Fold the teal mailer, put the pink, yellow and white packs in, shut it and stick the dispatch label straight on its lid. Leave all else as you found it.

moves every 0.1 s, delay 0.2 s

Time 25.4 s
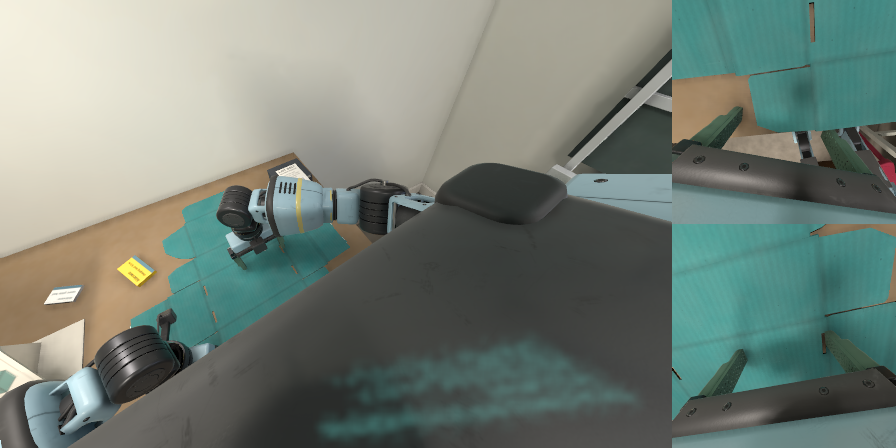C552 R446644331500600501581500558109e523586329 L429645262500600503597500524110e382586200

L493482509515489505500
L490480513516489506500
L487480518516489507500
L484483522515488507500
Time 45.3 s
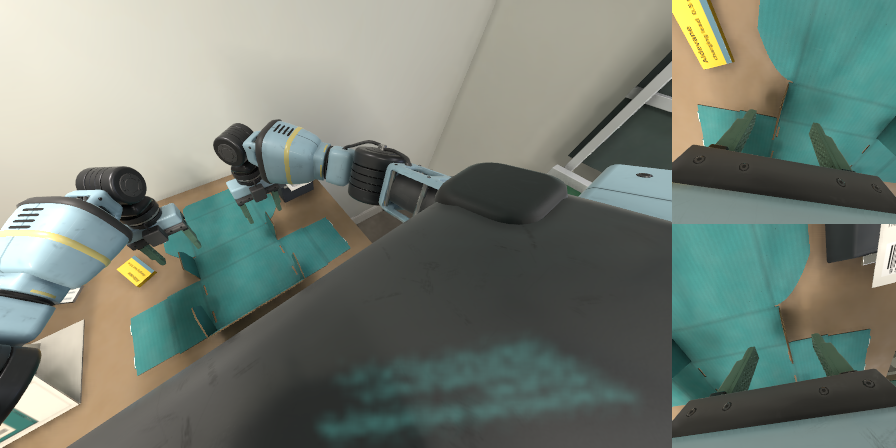C553 R448625355505600492582500557075e518570335 L399626323506599490582500557075e401569251

hold
hold
hold
hold
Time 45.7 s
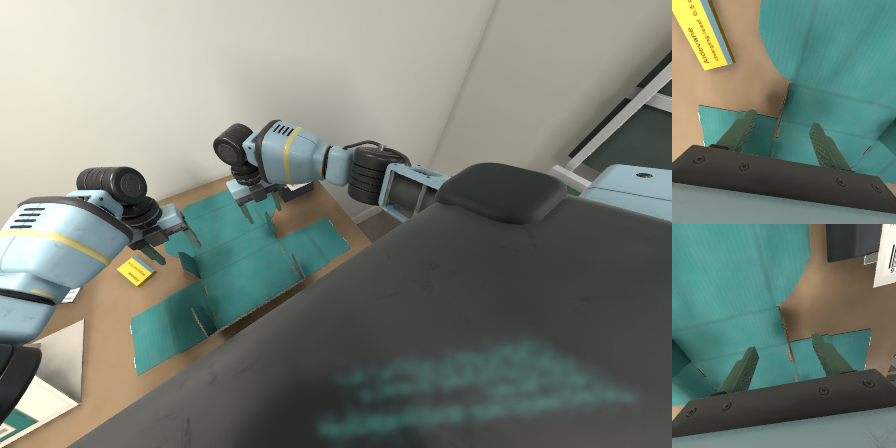C553 R448625354506599491582500557075e518570335 L399626323506599490582501557075e402569251

hold
R501501499 L501500499
hold
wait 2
R501508500497500497465 L500509499497500498465
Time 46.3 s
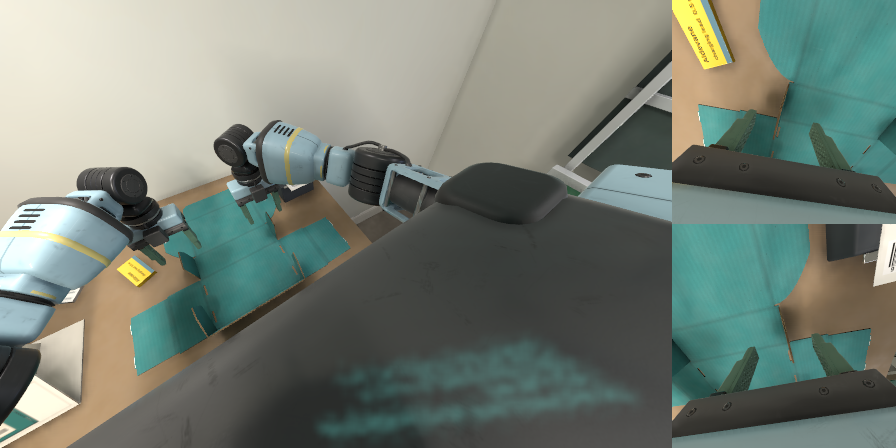C553 R448626354506599491582500557075e518570335 L400626322506599490582501557075e401569251

R502517500493500495500 L500517499494500495500
R503521500492500494500 L499520498493500494500
R503519501493500495500 L499517498494500495500
R502511500496500497500 L500511498
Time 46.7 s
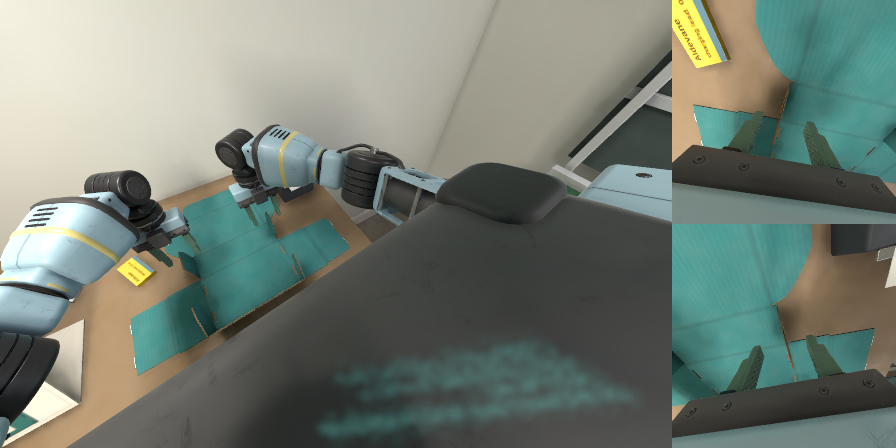C553 R449630354510598485582500557052e515570333 L400631322511598485582500557051e405569254

L500504499499500500500
R500500500500500500500
hold
hold
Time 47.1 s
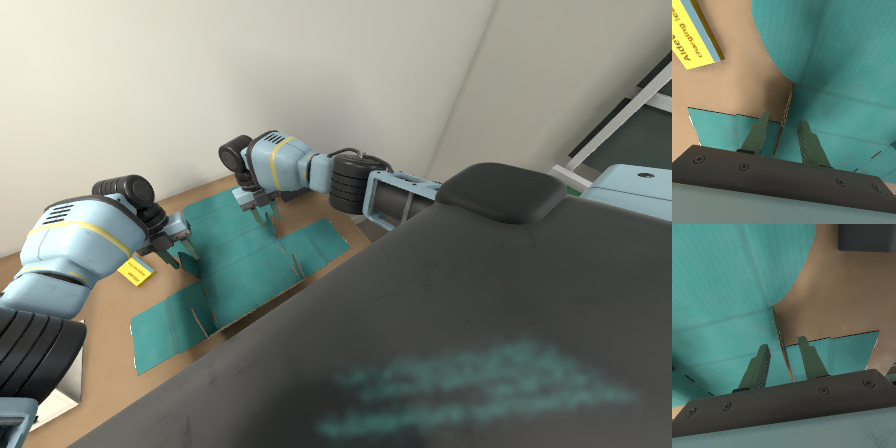C553 R449634354514597480582500557040e509570329 L399635321514597480582500557040e411568259

R500500500500500500460 L500500501500500500460
L500500500
hold
hold
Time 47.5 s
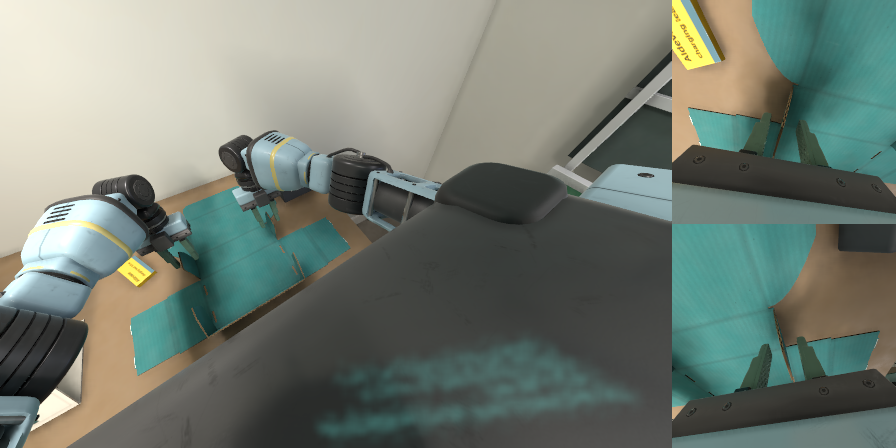C553 R449634355514597480582500557029e509570329 L399635321514597480582500557029e412567259

hold
hold
hold
hold
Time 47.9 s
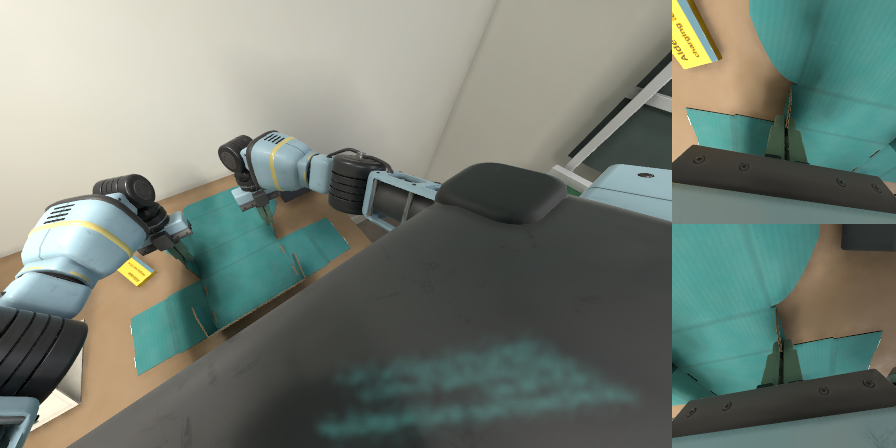C553 R449634354513597479582501557002e509570329 L400634322514597481582499557002e411567259

R502499500504500501500 L499499498502500503500
R502498499508500503500 L501498498506500506500
R502497497511500506500 L503497496509500508500e468513470
R502495497513500508500 L504496495512500509500
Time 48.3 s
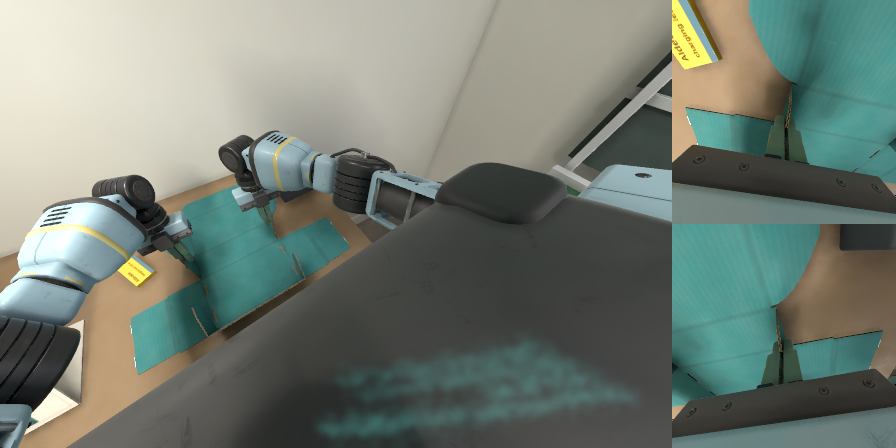C553 R449634354511598482583501556002e511571330 L400634322512598484582499557002e409569257

R503495496514500509500 L504496495513500509500
R503495496514500509500e531505510 L504497495513500509500
R503496495514500509500 L504497494514500509500
R503496495514500510500 L504498493514500509500
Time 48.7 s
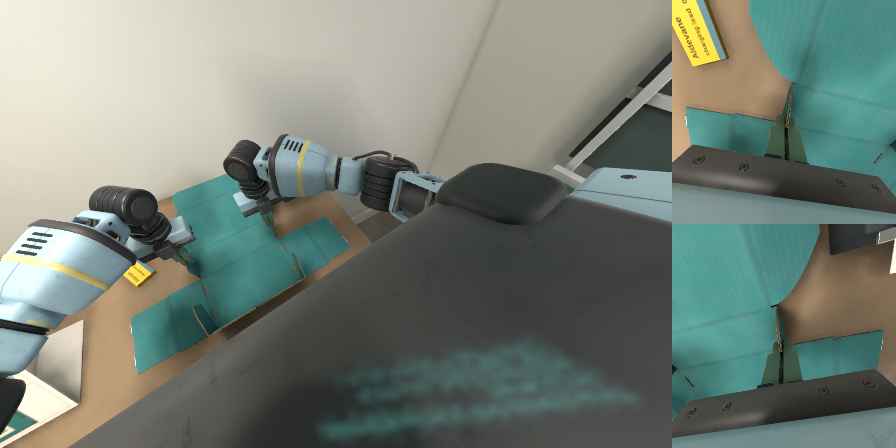C553 R450632352500600501583499556002e524576335 L402632320498600502582500557002e397574244

R504497495514500510500 L505499493514500509500
R504497495514500510500 L505499493514500509500
R504497495514500509500 L504500493514500509500
R504498495514500509500 L504501493513501509500
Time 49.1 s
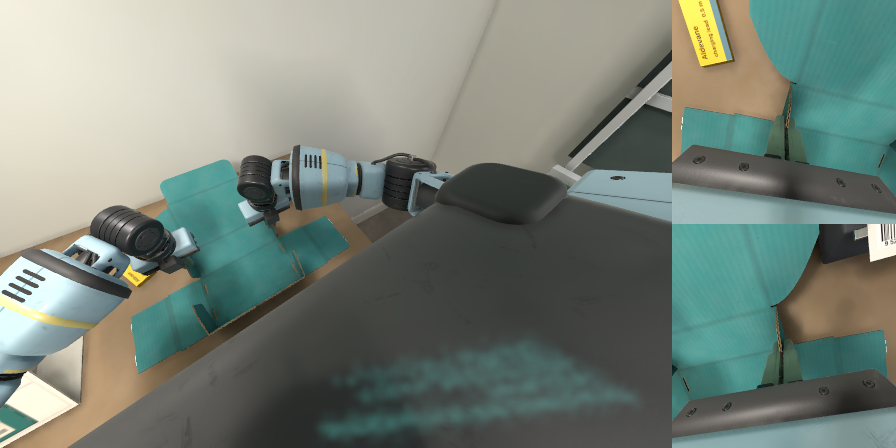C553 R452630350487597519583500557002e536578338 L403630318486597520582500557002e390578233

R503499495512500509500 L504500494512501508500
R502499496510500507500 L503501495509500506500
R501499498506500504500 L502501497505500504500
hold
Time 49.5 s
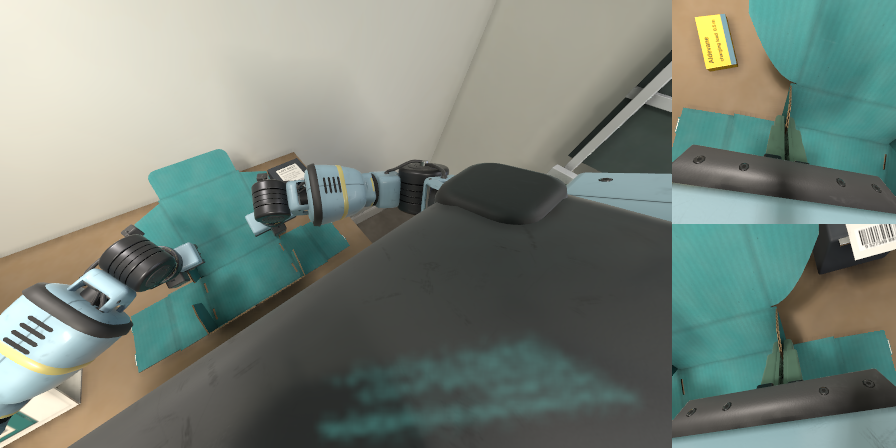C553 R453630347473588539582500557002e544581338 L405630315473588540582499557002e387581224

hold
R503504496498500499506 L503506496499500499506
R506508491495501497500e500500500 L506510491498500498500
R508511487493500495500 L509513487496500498500
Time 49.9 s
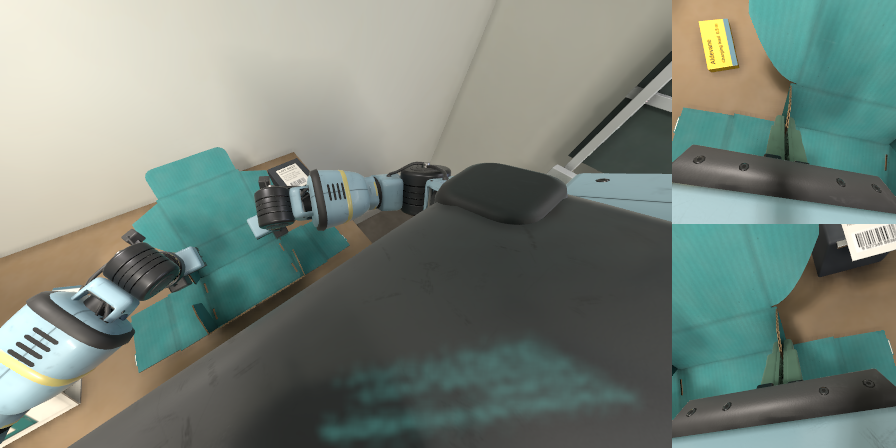C553 R454630346472586541582500557002e545582337 L406630314471586542582500557002e387582222

R509513485491500494500 L510516485494500497500e499503497
R510514485490500494500 L510517485494500496500
R509515486490500493500 L509517486494501496500
R508516487490500493500 L508516487495501496500
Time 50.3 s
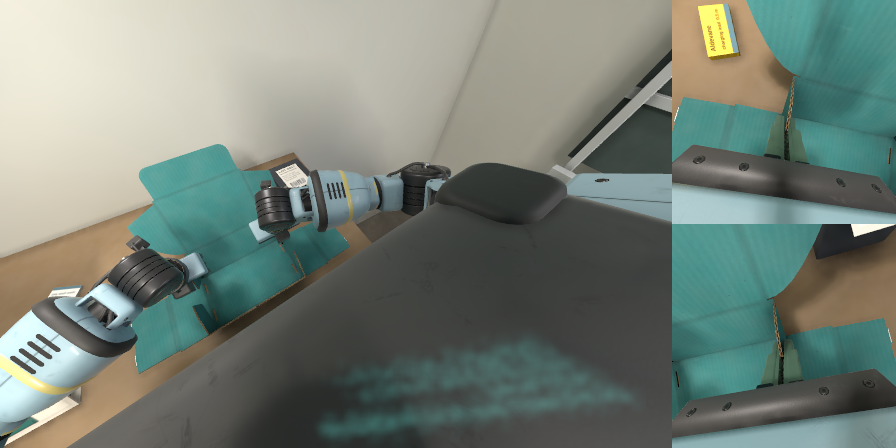C552 R456632343476590536583500556003e545582338 L408632311472587540582500557003e387583222

R509516487490499494500 L508516487495500496500
R508516487491499494500 L508516488494500496500
R508516488491500494500 L508516488494500496500
R508516488491500494500 L508517488494500495500
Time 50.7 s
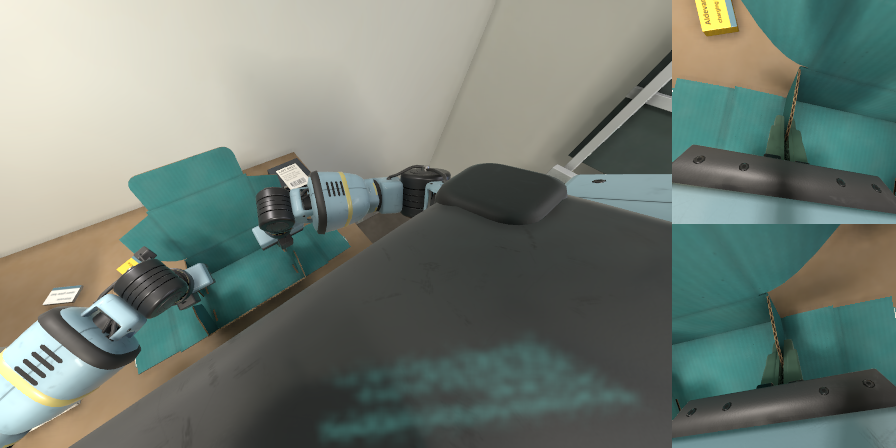C552 R460636337484596524583500556003e545584337 L412637305476590535583500556003e387585219

R508515488491499494500 L508516489494500496500
R506512491493499495500 L506512492
R502507496495500496500 L503506496
L502506497498500498500
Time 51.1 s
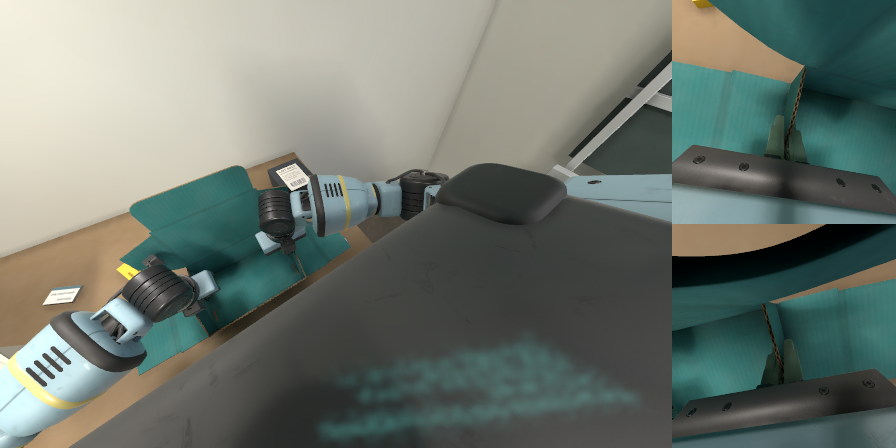C553 R463641333490598515583500556003e545586336 L414641302479593530583500556003e388587218

hold
hold
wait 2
R501506497498499499490 L502506497498500499532
hold
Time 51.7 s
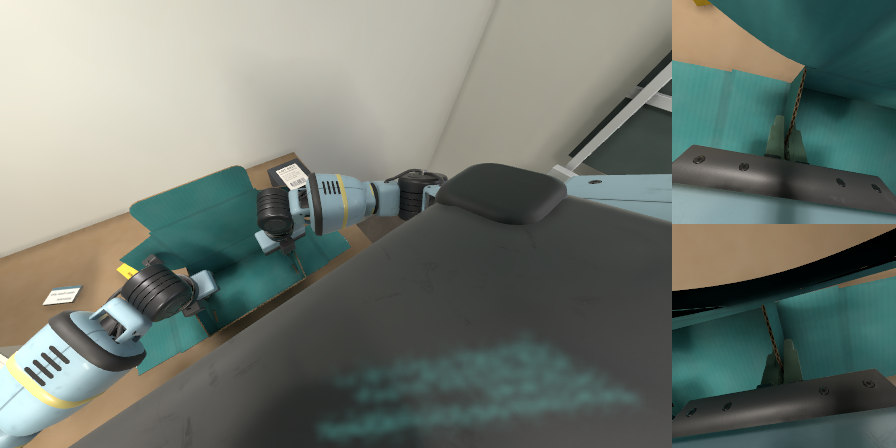C552 R463641333491599513583500556003e544585336 L414641302480593530582500557003e388586218

hold
L500500501500500499500
hold
hold
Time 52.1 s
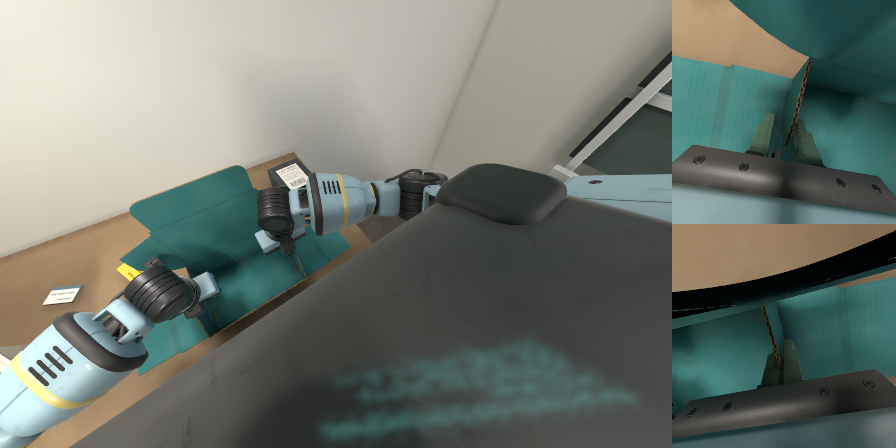C553 R463641333491599513583500556002e545585336 L415642301480594528582500557035e388587218

L501496497
L503488491501500501500
L507488485504500503500
L511496479507499505500e496502483
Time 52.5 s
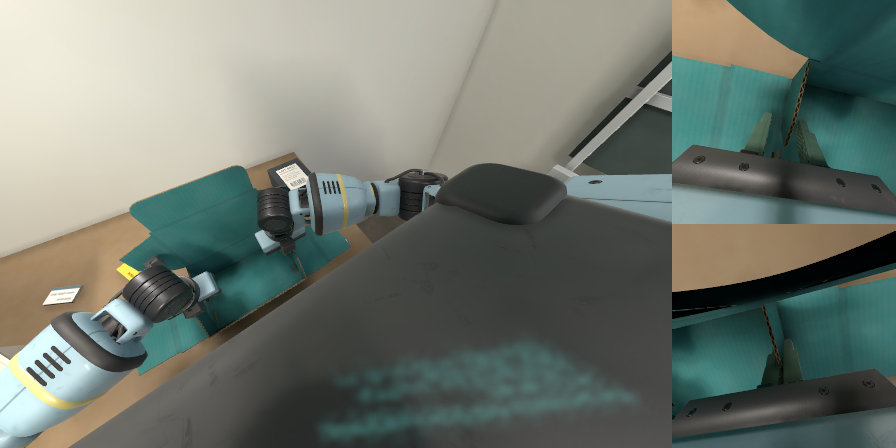C553 R463641333491599513583500556002e545585336 L415642300481594529583500557035e388587218

R501505498498500498500 L511505482506499504500
R501504498496500497500 L504511492503500502500
R501503498495499496500 L499513502
R501502498495499496500 L495508508
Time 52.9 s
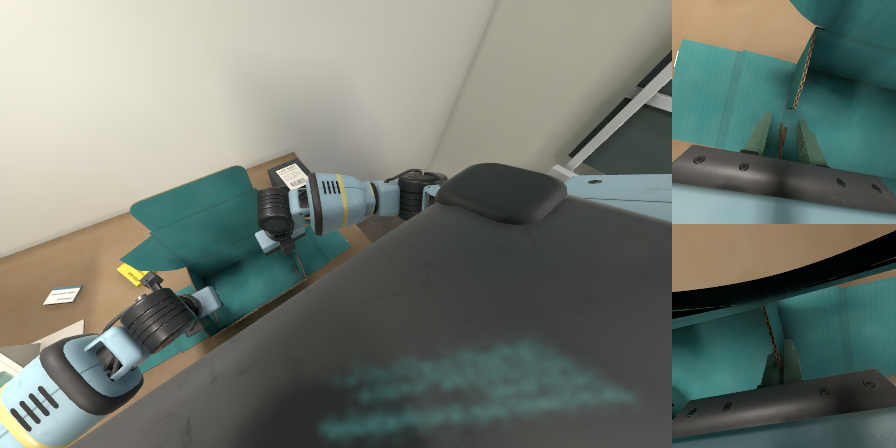C552 R463641333491599512583500556002e544585336 L419639293475590536582500557035e386588212

R501503498496500497500 L494509510
L493509511
L494509511
L494509512
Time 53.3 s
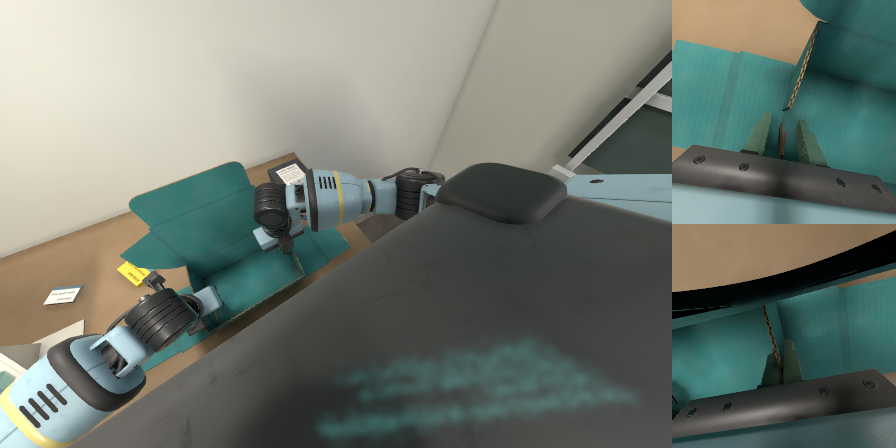C552 R463640333494600508583500556002e543585336 L418641296476590536582499557035e387588213

L495508510
L496507508
hold
L502504499
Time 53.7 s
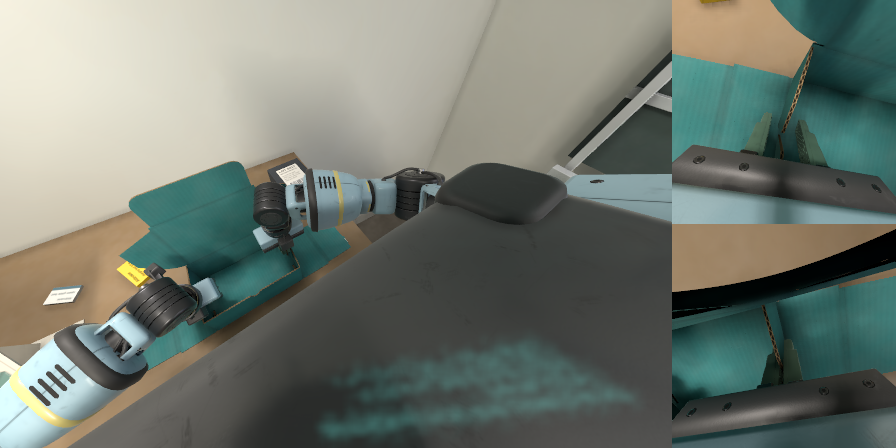C553 R463640333494600508583500556002e543585336 L415643300476591535582499557035e388588216

L503504497
hold
L501505498
hold
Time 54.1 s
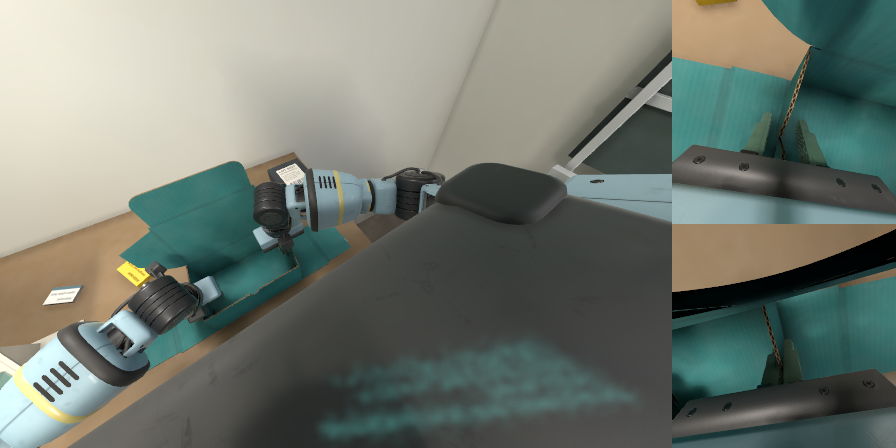C553 R463640333495600508583500556002e543585336 L415643301476590536582499557035e388588216

hold
hold
L501505499501500501465
hold
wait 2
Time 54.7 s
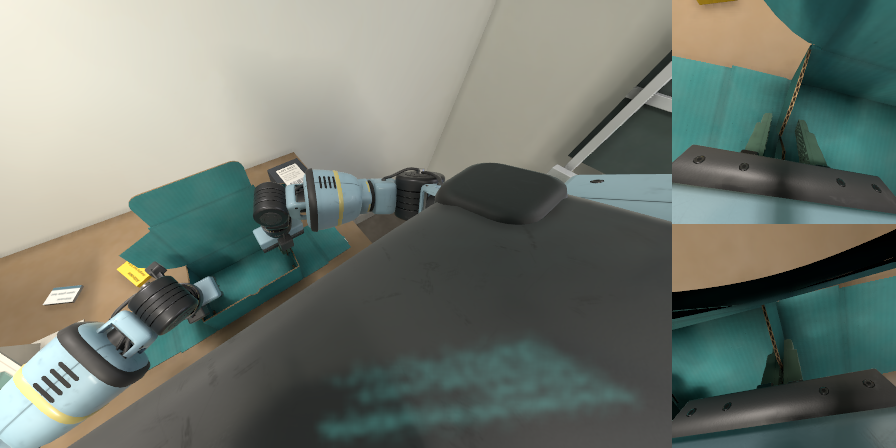C553 R463640333495600508583500556002e543585336 L415643301476590536582499557034e388588216

hold
hold
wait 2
R502504497498499498513
hold
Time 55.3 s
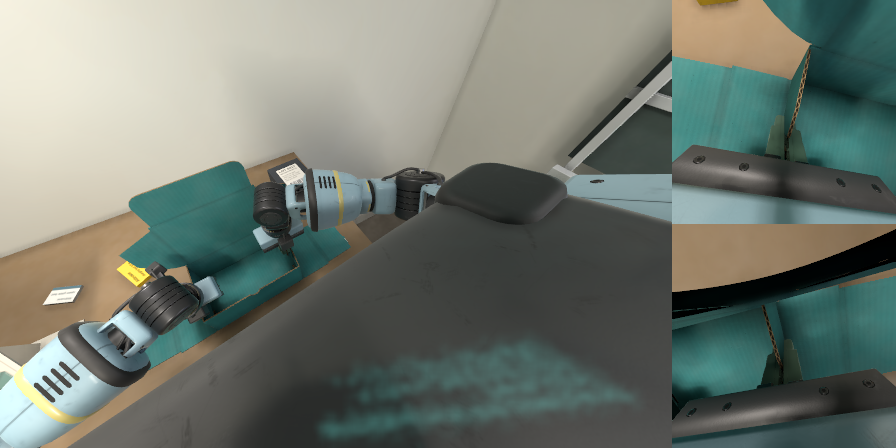C553 R463640333495600508583500556002e543585336 L415643301476590535582500557002e388588216

R500502499
hold
R501493499502500502500
R503480498506500505500e509492506
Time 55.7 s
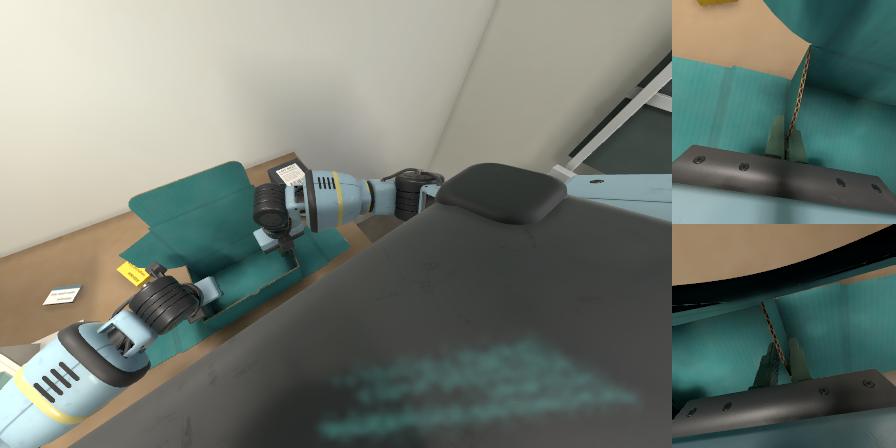C553 R463641332496600507582500557015e542585335 L415642301476590535582500557002e388588216

R505468497510500507500e512488509
R505461495512500508500
R512462499510500508500
R524466508506500508500
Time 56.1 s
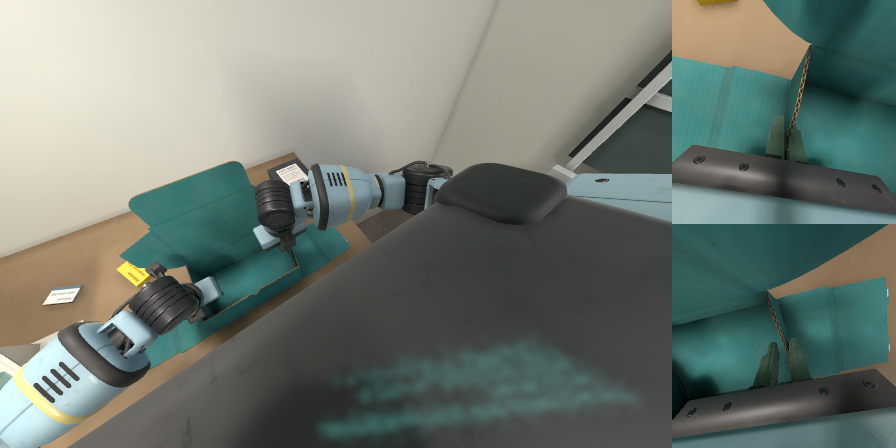C553 R464633332489598515582500557015e546582338 L415642301476590535582500557002e388588216

R535476516501500507500
R542486521496500505500
R544495525494500504500e559481498 L500506499502500499500
R544502527495500503500e558480493 L500505499503500497500
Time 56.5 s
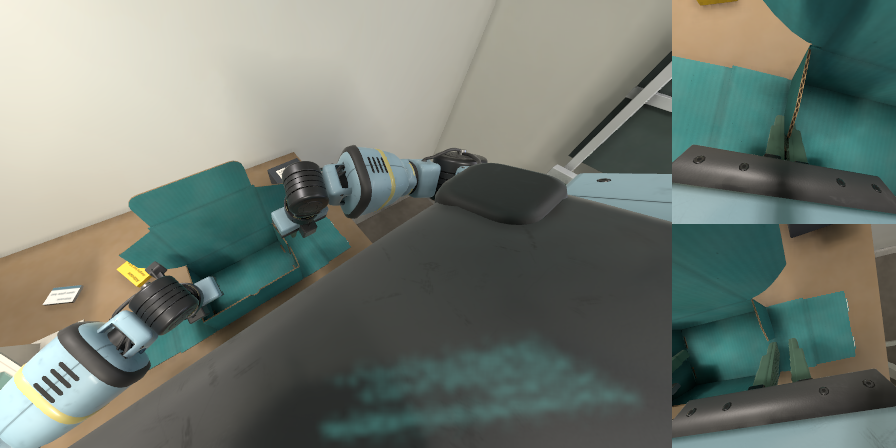C553 R476618335477594523582506557015e560577341 L415642301476590535582500557002e388588216

R543509529495500502500e552482489 L500505499504500496500
R542513530495499501500e546482487 L500505499505500495500
R539519529496499502500 L500505499504500496500
R534525525495500503500
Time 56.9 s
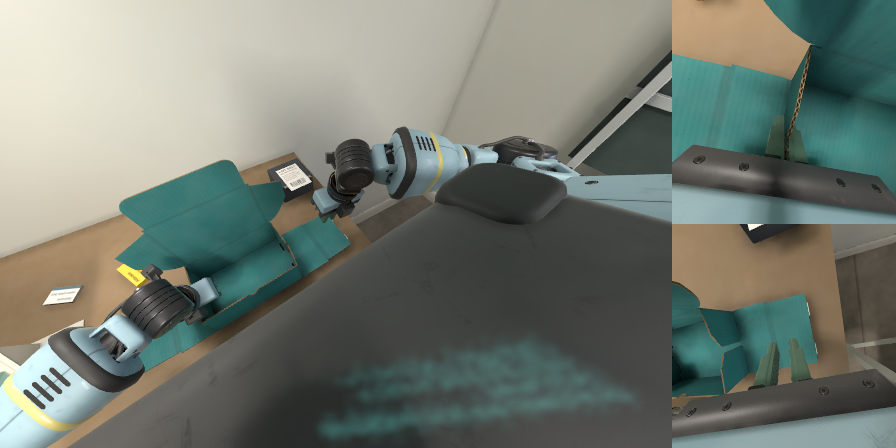C552 R495619347473595516582514556015e585569338 L415643301480590539582494557002e387588214

R524532518495500503500
R510535509496499503500
R501528502497500502500
R499513499498500501500
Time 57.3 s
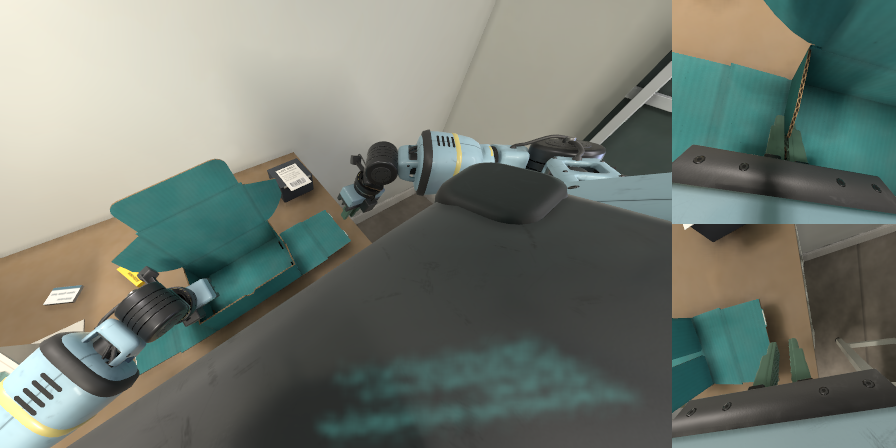C553 R508631357469595509580522555015e598565333 L415643301482590540582491557002e387588212

hold
R500500500
hold
hold
hold
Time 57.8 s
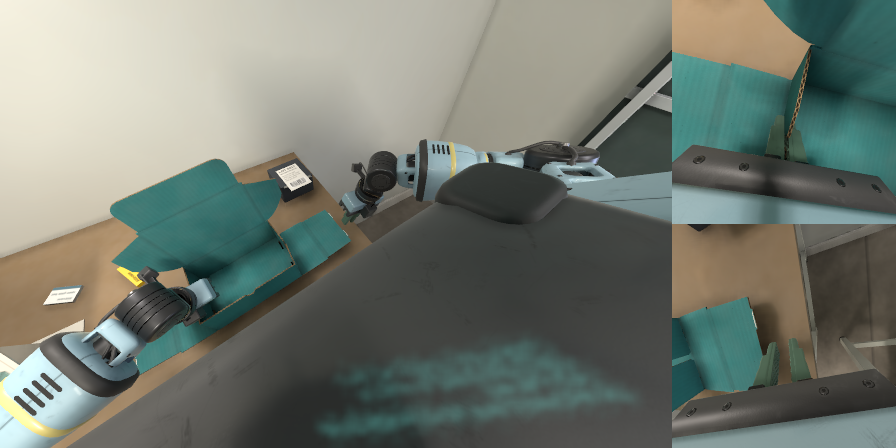C553 R507636357467594506580524555015e598567332 L415643301482590540582491557002e387588212

hold
R499500501
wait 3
R498508498
R497516495
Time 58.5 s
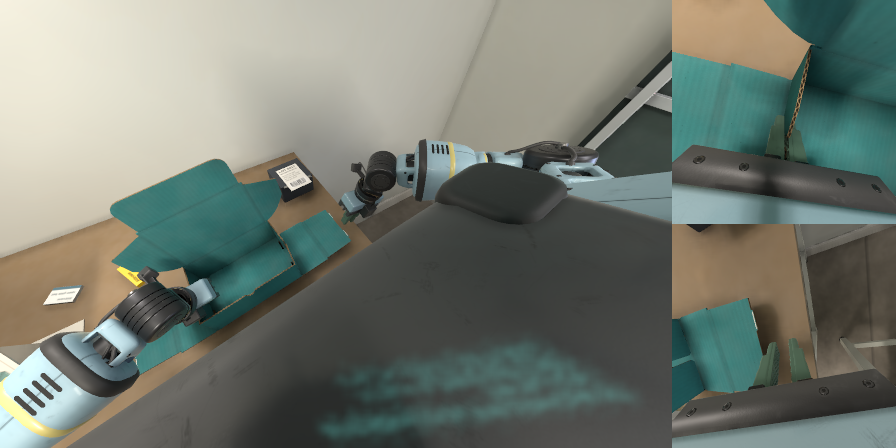C553 R507636357467594506580524555015e598567332 L415643301482590540582491557002e387588212

R494514493500501501500 L501506499
R491506493500501502500
R491496494499500502500
R493489496497499502500
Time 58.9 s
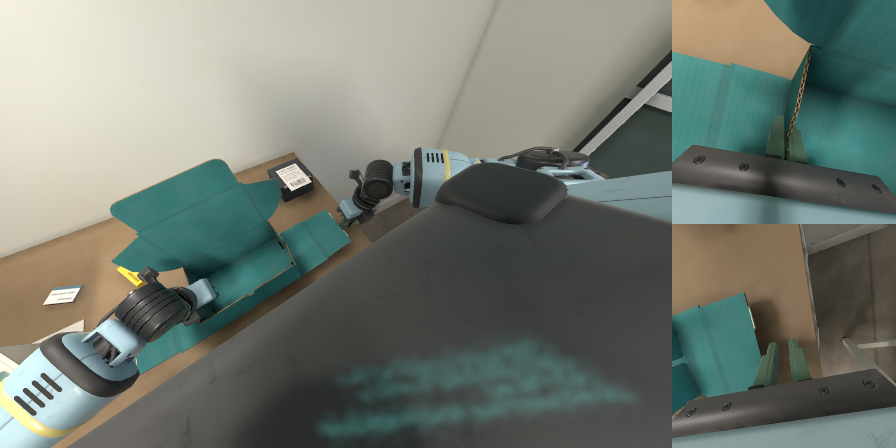C553 R505641355466594507580525554015e596570332 L415643301482590540582491557002e387588212

R493482496496499504500
R492478495495500505500
R489475492493499508500
R485474490490499510500
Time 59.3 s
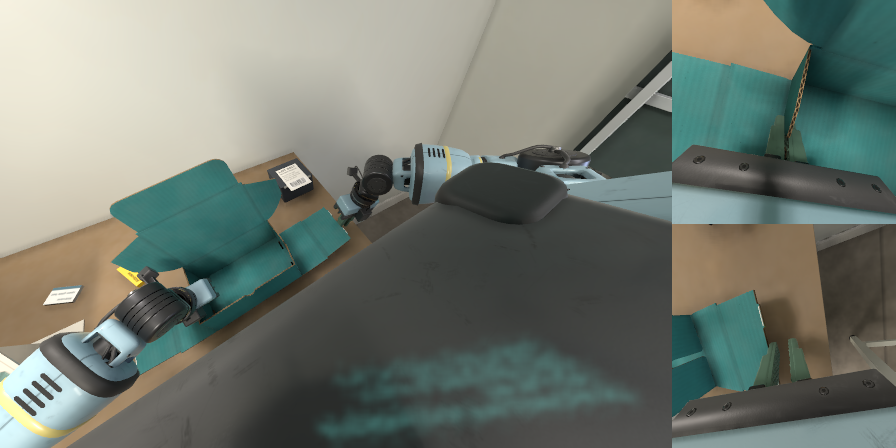C553 R502635353462592502579531554015e596569332 L415643300482590540582491557002e387588212

R482479488488498512500
R480485487487498513500
R479493485487498514500e497505500
R479498485487498514500
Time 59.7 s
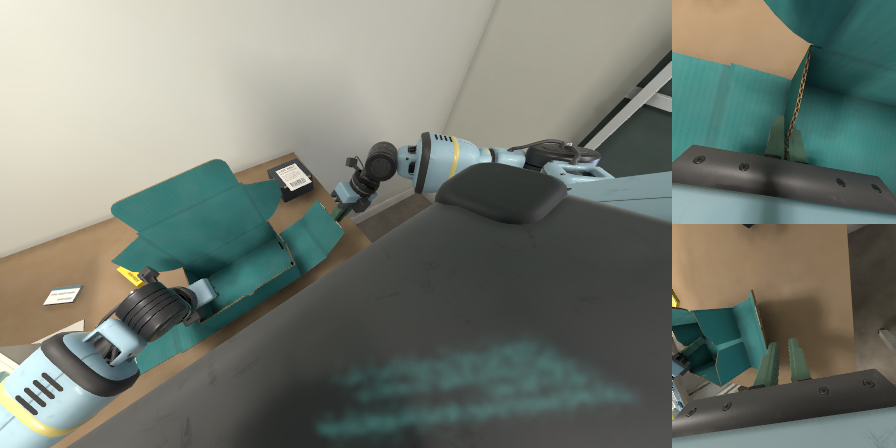C553 R497626349449585488572550549015e597567332 L415643301482590540582491557002e387588212

R480502487489498512500
R481506487492498509500
R488505492495499505500
R496502496498499502500
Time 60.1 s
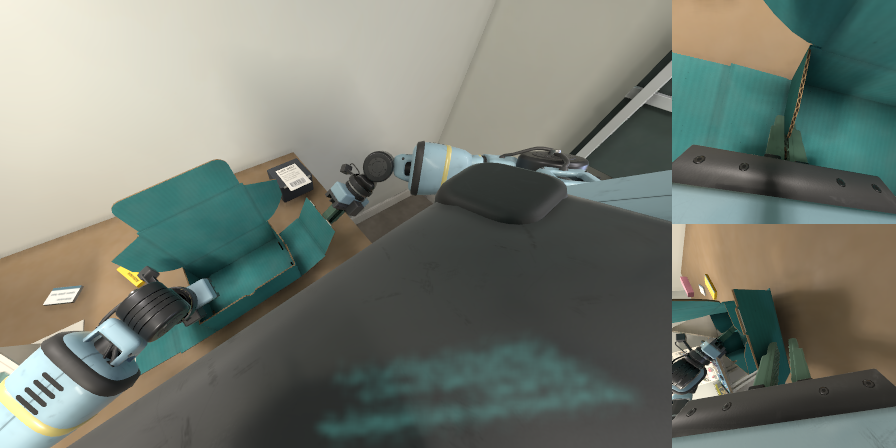C553 R488625344435571473559570540015e596571332 L415643300482590540582492557002e387588212

R499501499
hold
R498502499500500500540
R494509496499500501540
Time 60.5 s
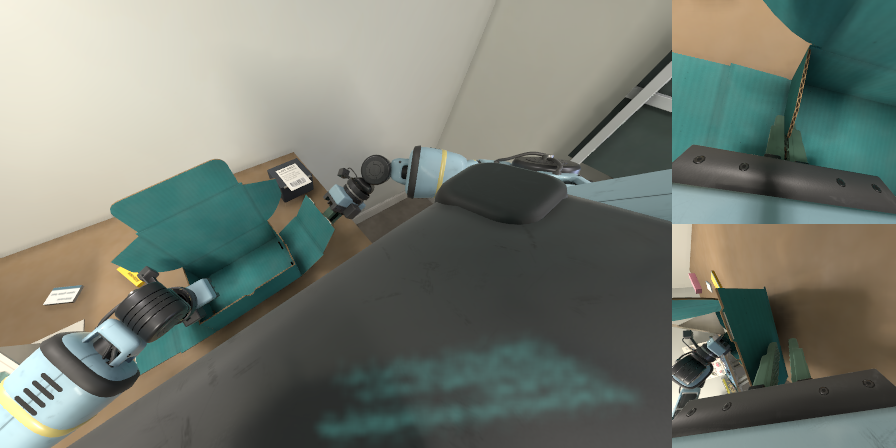C553 R487625342433568470557573539015e594573331 L415643301482590540582491557002e387588212

R490517493498500502540
R488520492498499502535
R487519491498499502500
R485513490499500502500
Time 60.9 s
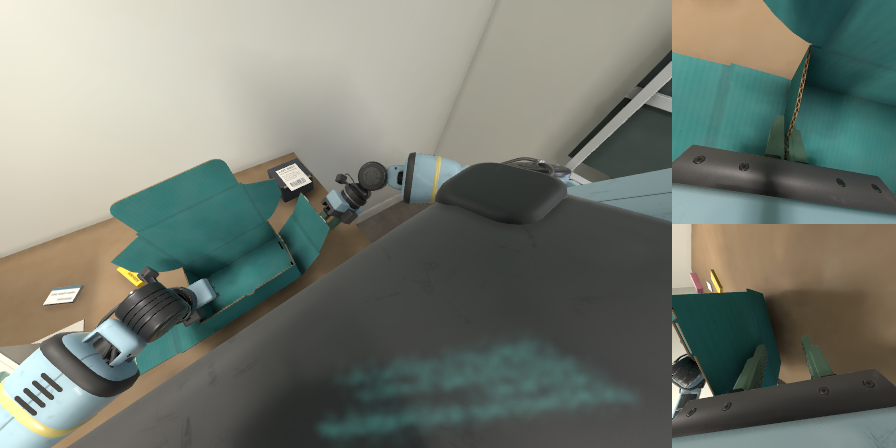C553 R484630341432566469555575537055e593576331 L415643300482590540582491557002e387588212

R484508489499500501500
R485501489
R487491492500500500500
R490485494 L501506500501500501500
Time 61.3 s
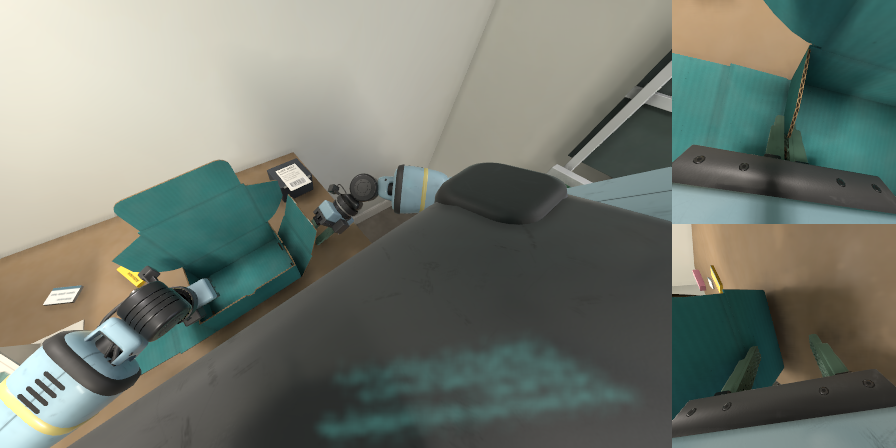C553 R478634336430563466552577535068e588581330 L415643300481590540582492557003e387588212

R491482494500500501500 L501506500499500503500
R487480492 L501506500498500505500
R482483488501501499500e489495508 L502506500498500505500
R477489485504502497500 L501506500498500505500
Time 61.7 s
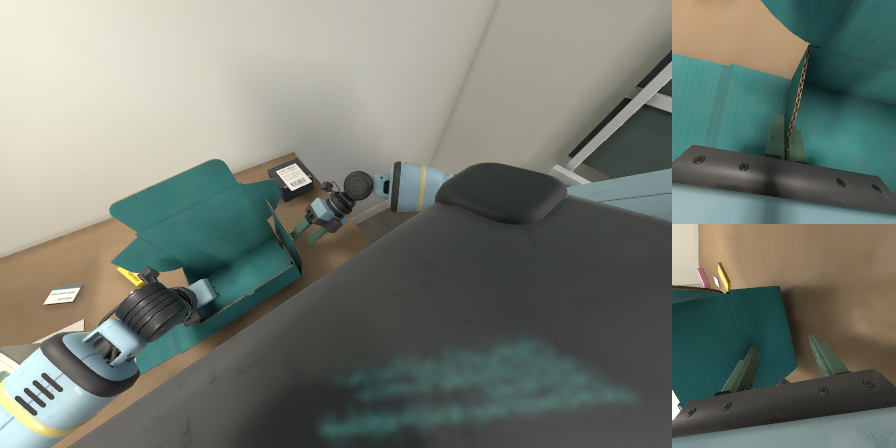C552 R474627333429562467552578536068e587581332 L415643300481590539582492557002e387588212

R476496485507503494500 L501506500499500504500
R479501485509502491500 L501506500499500504500
R483506488510502489500
R490507494510503490500
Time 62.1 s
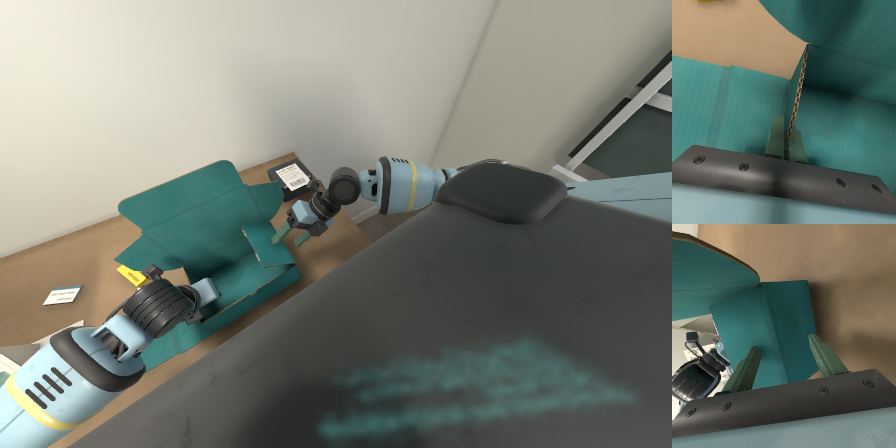C553 R465623328433569474558571540068e580579335 L415643300477590537582497557003e387588214

R496505498508503492500
R499504500505501495500
R500502501502500498500
hold
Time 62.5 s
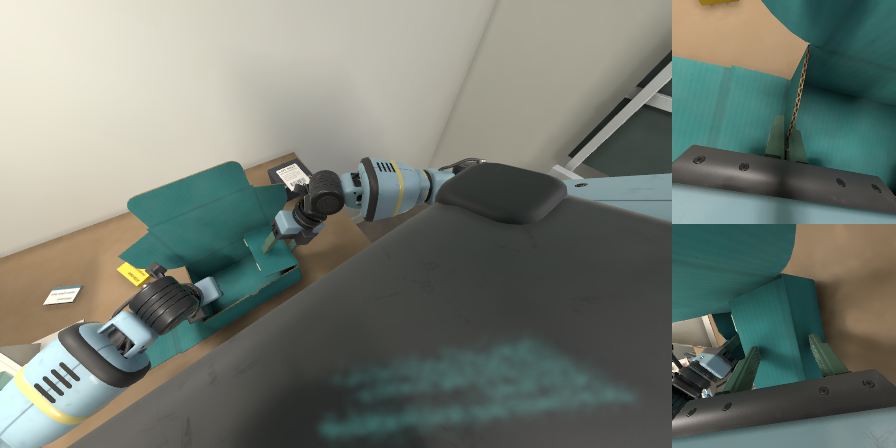C552 R462625325441580485567558546068e571580337 L415643301475590535582500557002e388588216

hold
R501504501503501496473
R502507502507501493500
R502510502511502490500
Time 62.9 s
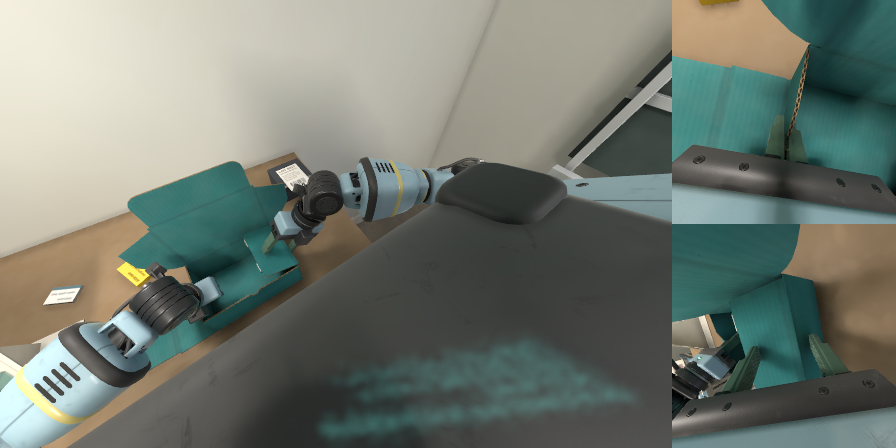C552 R462625325443581487568556547069e571580338 L415643301475590535582500557002e388588216

R502511501513502489500
R500511500513502489500
R500513500513502488500
R500513500513501487500e472502501
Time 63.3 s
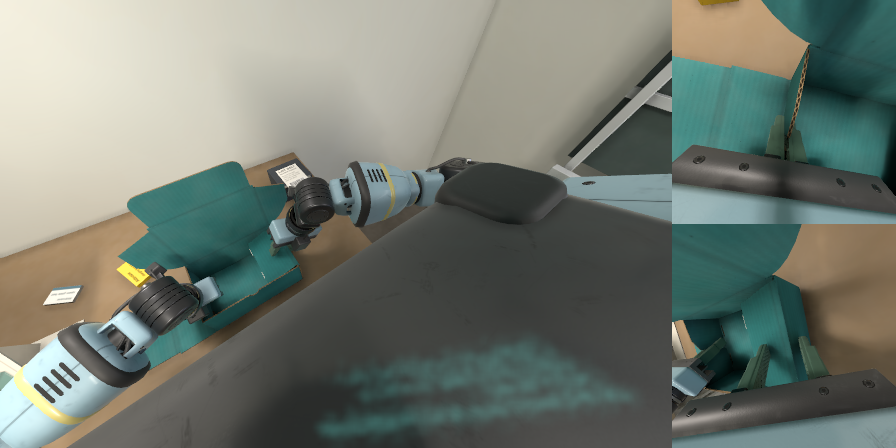C552 R463629326455589502576537553042e565580338 L415643301475590535582500557002e388588216

R499513500513501487500e470501500
R499514500514501487500e469503498
R500515500513501487500
R501514501511500489500
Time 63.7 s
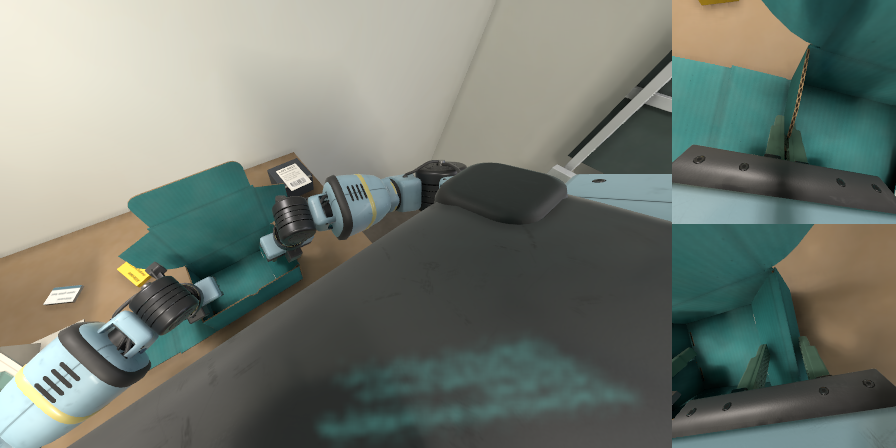C552 R463634326472593521582512556042e554582339 L415643301475590535582500557002e388588216

R502511502508500491500
R502507501505500495500
R500504500502500498500
R499503499
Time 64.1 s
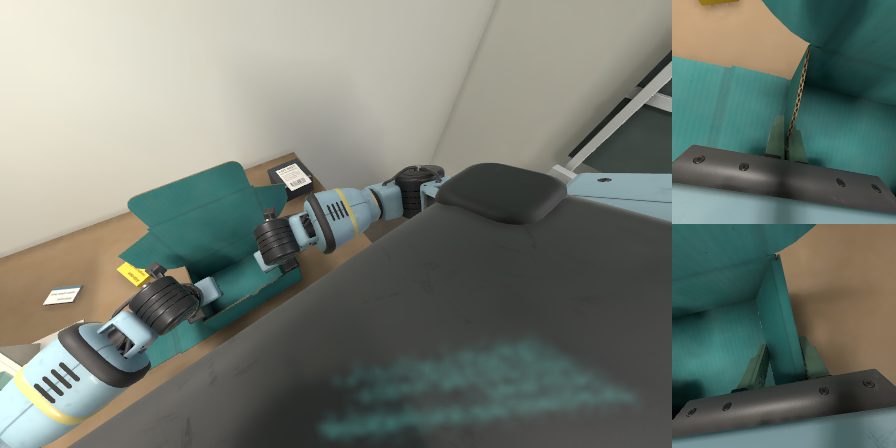C552 R464638327485592535582492556042e543583337 L415643301475590535582500557002e388588216

hold
R500502499500500500490
R503502501501500498490
R505502503501500496490
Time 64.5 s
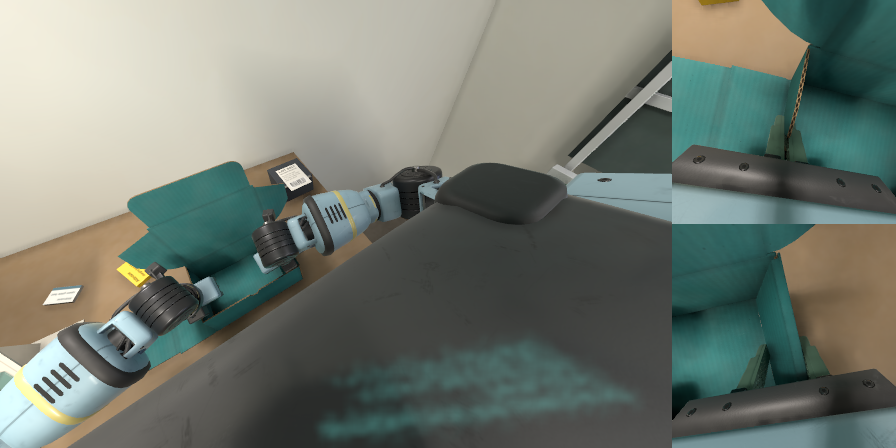C552 R464639327486592536582490556042e542583337 L415643301475590535582500557002e388588216

R507502504502500495490
R509502506503500494490
R509503506503501494490 L501506500501500501500
R506503505502501495490
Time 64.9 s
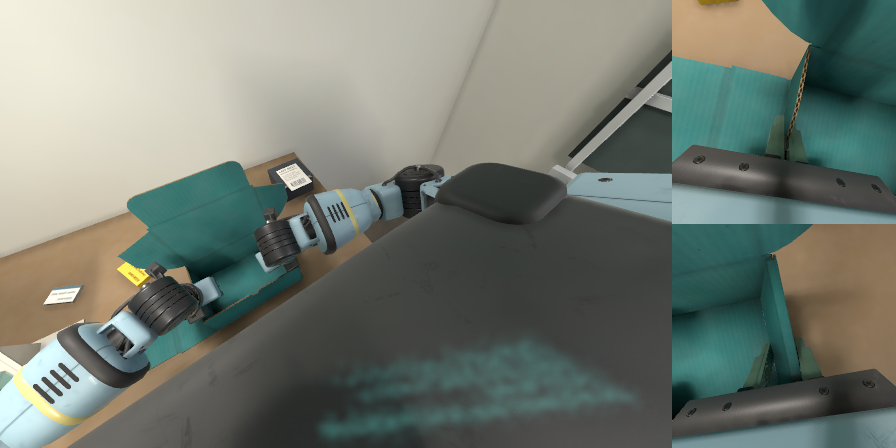C552 R465638328487592537582489557030e544583337 L415643301476590536582500557002e388588216

R504503504502501496490
R503504503502501497490
R501504502501501497491
R500504501501501497492
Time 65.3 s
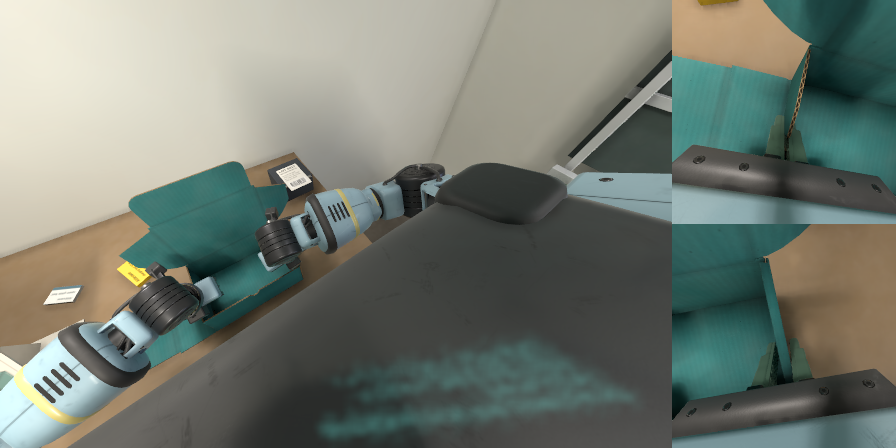C552 R467638329490591539582485556017e544582337 L415643301476590536582500557002e388588216

R500503501501500497492
R500503501501500497492
R501504502502501496500
R501505502502501496508 L501506500501500500508
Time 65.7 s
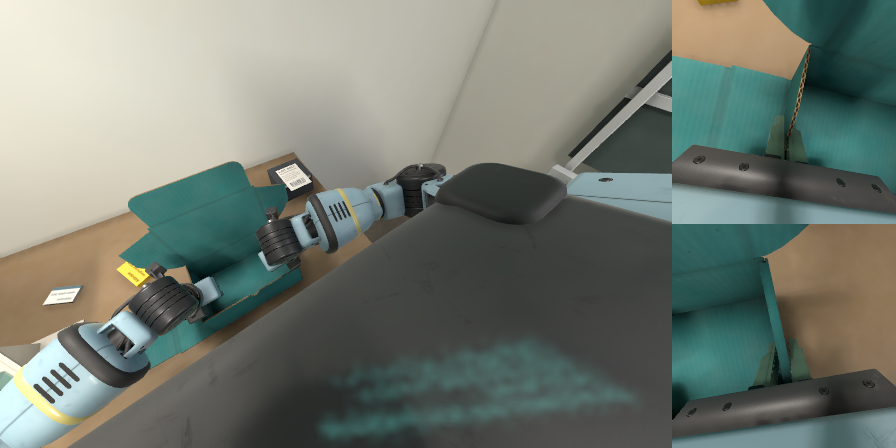C552 R467638329488592538581487557015e544583337 L415643301476590536582500557002e388588216

R501509502
R501514502
R500518501501501497508
R501521501
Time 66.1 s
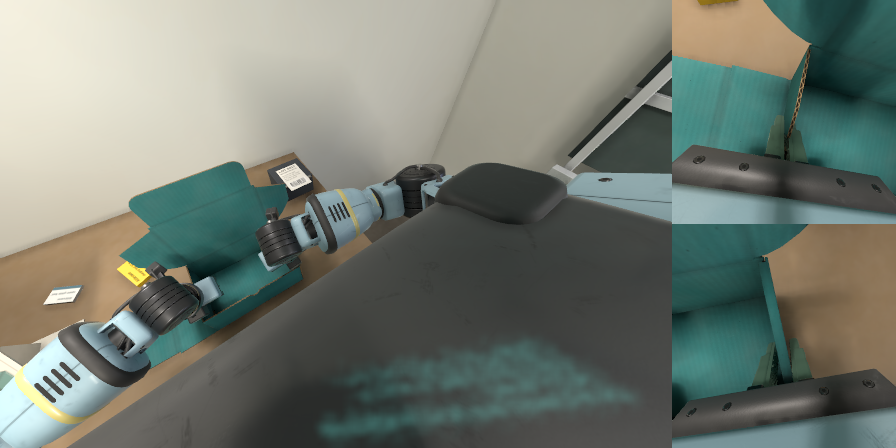C552 R467639329489592539581486556017e544583338 L415643301476590536582500557003e388588216

R500518500501500498508e495504497
R500517500
R500517500502501499508
R500518500
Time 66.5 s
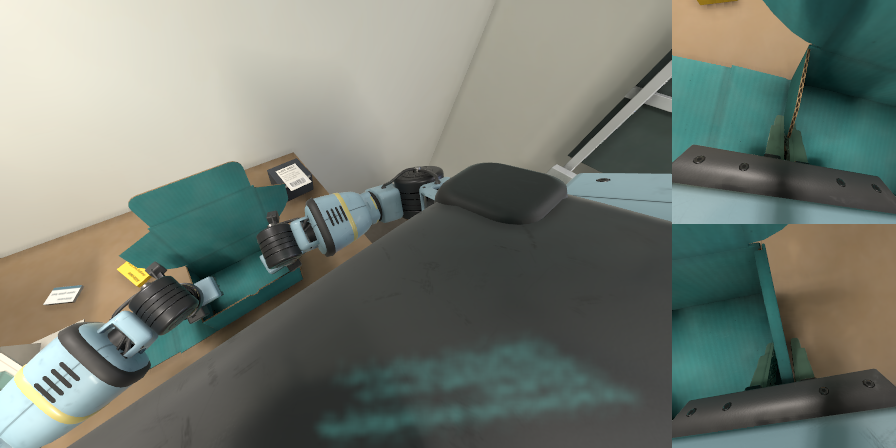C552 R467642329491592538581485556020e543584337 L415643301476590536582500557003e388588216

hold
R499518501503500499500
hold
hold
